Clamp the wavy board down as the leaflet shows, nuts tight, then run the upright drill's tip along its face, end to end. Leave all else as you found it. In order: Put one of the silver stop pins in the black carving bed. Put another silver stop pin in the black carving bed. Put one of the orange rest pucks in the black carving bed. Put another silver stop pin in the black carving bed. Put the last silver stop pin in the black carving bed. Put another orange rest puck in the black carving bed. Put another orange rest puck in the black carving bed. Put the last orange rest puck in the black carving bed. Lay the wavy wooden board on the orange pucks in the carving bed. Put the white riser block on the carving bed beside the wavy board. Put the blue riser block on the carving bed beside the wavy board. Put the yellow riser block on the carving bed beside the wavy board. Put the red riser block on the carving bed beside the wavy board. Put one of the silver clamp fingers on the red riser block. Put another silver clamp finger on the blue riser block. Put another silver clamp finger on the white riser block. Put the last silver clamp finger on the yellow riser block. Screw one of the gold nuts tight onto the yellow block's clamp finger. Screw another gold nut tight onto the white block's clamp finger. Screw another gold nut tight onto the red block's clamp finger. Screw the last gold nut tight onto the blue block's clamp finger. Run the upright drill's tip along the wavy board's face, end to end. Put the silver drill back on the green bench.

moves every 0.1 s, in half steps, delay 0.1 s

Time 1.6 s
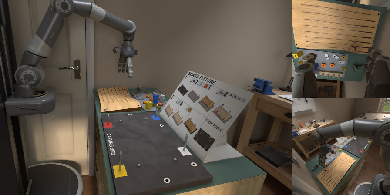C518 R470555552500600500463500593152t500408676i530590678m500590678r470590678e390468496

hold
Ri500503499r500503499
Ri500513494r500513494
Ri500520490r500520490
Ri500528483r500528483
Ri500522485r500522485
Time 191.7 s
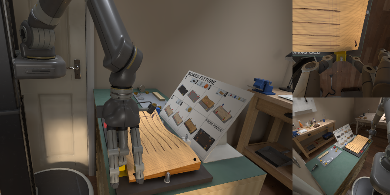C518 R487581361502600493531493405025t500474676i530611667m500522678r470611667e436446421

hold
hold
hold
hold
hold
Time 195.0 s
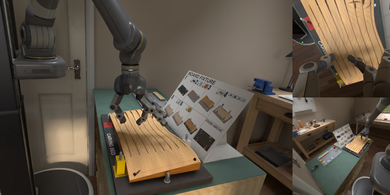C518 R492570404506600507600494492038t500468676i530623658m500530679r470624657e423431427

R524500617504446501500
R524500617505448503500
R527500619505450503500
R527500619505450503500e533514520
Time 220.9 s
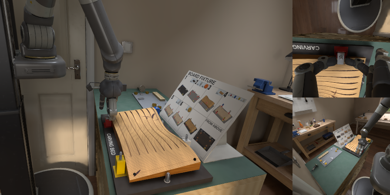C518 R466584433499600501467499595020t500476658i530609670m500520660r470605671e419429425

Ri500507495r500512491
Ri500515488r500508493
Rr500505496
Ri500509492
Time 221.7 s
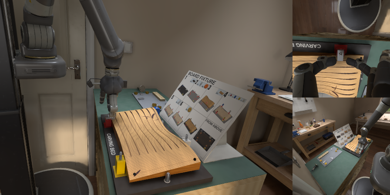C518 R467579434500600501468499595027t500474658i530621660m500524660r470625657e416427426

R574496581502516502500
R582502589502518502500
R578500590502518500500
R576498588502518500500i500503497
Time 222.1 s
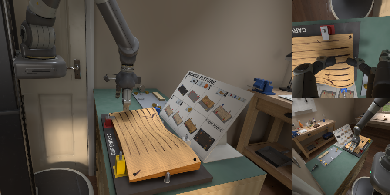C518 R482578451499600503481497598028t500473658i530620661m500525660r470625657e424429432

R578500588502518500500
R580502588502518500500
R580500588502518500500i500503497e553534538
R578498590502518500500e551536540
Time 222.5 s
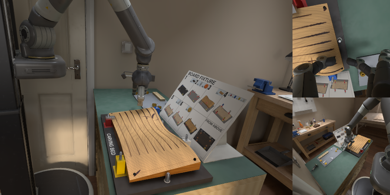C518 R499578471499600504495496600028t500473658i530619662m500525660r470625657e437435442

R578500590502518498500i500503497e549538547
R580500590502518498500i500503497
R580500588502518498500i500503497
R580498588502518498500
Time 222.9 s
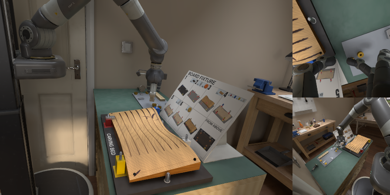C518 R517577491500600505509495599028t500473658i530617664m500525660r470625657e448444452

R578500588502518498500i500505496
R578500588502518498500i500506495
R575506585502518498500
R569518578502518498500i500505496
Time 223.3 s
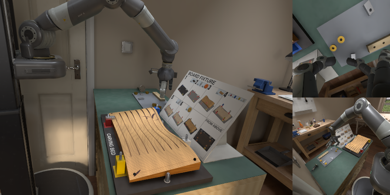C518 R532577508501600506522494597028t500473658i530618663m500525660r470625657e458456466

R553534558502514498500i500505496
R532552534i500505496
R515548511i500503497
R504524501
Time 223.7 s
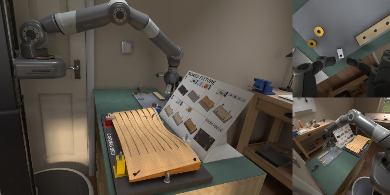C518 R544586522501600506532494595029t500473658i530623659m500525660r470625657e464471477

hold
hold
hold
hold
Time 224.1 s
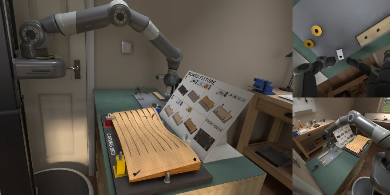C518 R544588522502600506531493595029t500473658i530624657m500525660r470625657e465473478

hold
hold
R500518498
R502536498
R500540500
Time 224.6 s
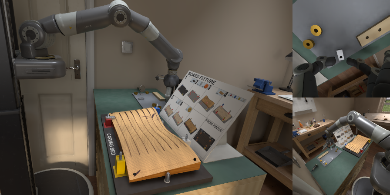C518 R544590521502600506531493595029t500473658i530624657m500525660r470625657e465473478

R500528500t500504500m500495500
R500514500t500505500
Rm500495500
R500500500t500504500m500495500
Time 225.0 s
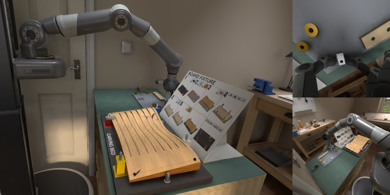C518 R544596522502600506531493595021t500476658i530624657m500521660r470625657e466477478

Rm500495500
Rt500503500m500495500
Rt500504500m500500499
Rt500500499m500498499
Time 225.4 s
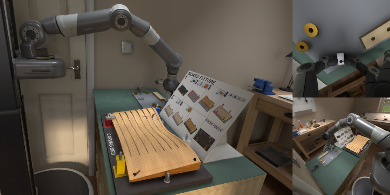C518 R544595522502600506531493595015t500479658i530624657m500517661r470625657e466477478

Rt500501498i500495504m500495497r500497502
Ri500493506r500493506
Rt500502499i500492506m500495498r500493506
R500494500i500492506r500492506
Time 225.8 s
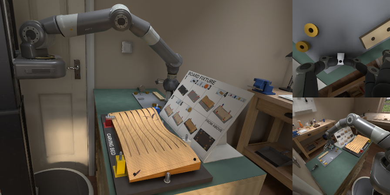C518 R544595522502600506531493595013t500479657i530621660m500515659r470621660e466477478

R500486500t500503499i500492506r500492506
R500472500i500492505r500492506
R500456500i500492505m500496499r500492505
R500426500i500492505e487458486
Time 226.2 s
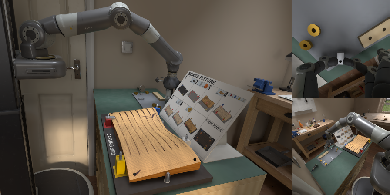C518 R544591521502600506531493595013t500479658i530610668m500515660r470611668e466475478

R497402496i500493504m500495498r500496502
R486396480500494500500t500504499i500494504r500495503
R470408461500488502500r500494503
R452444434500482502500
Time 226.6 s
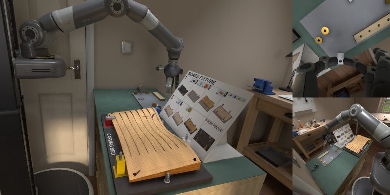C518 R542571519503600507528493596012t500479658i530602673m500515660r470604672e461463474

R439480411500474502500
R436498401500470502500
R443500395500468502500
R455500391500464502500
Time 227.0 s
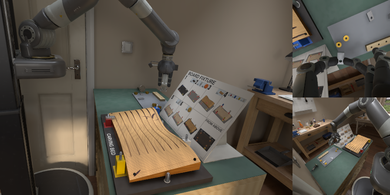C518 R529566499501600507509493599012t500480658i530601674m500515660r470600674e453448460

R468500386498462502500
R487500386498460502500
R500504392500462502500
R509516416500472500500
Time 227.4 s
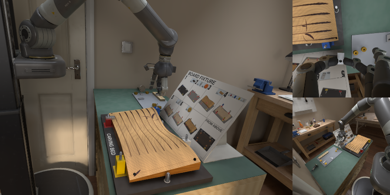C518 R524566475499600507479493597012t500480658i530601674m500515660r470600674e446443445

R509526447498482500500
R505520476e508520482
R501508494500498500500e502510489
R500500498500500500500
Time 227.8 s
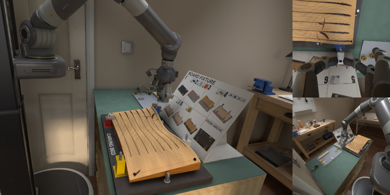C518 R525570465498600507468493594012t500480658i530601674m500515660r470600674e447447437

hold
hold
hold
hold
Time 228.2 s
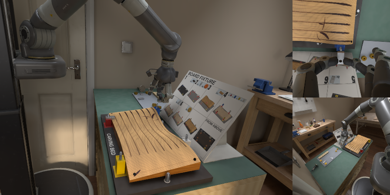C518 R525570465498600507468493594012t500480658i530601674m500515660r470600674e447448437

R481502496
R466506493
R466508493
R477510497
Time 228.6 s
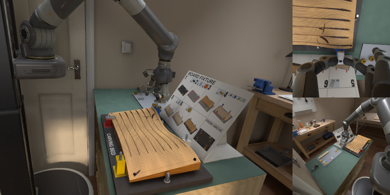C518 R521571464498600507467493594012t500480658i530601674m500515660r470600674e445446437

R492512500
R502510502
R502510502
R500510500
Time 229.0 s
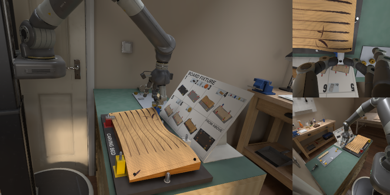C518 R519573464498600507468493594012t500480658i530601674m500515660r470600674e444445436

R500514498
R500520498
R498524498
R500524498
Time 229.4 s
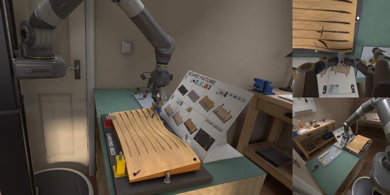C518 R519574464498600507467493594014t500480658i530601674m500517660r470600674e445446436

R500518500
R500522500
R500522500
hold
